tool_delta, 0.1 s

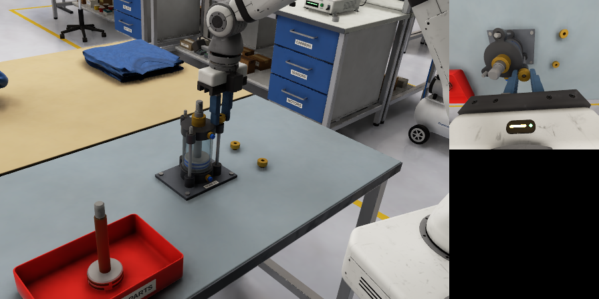R 20 448 927, 0 100 0, 69 0 72, 24. Camera 611, 3 50 87, 100 -7 0

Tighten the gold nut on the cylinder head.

R502501500500500563476
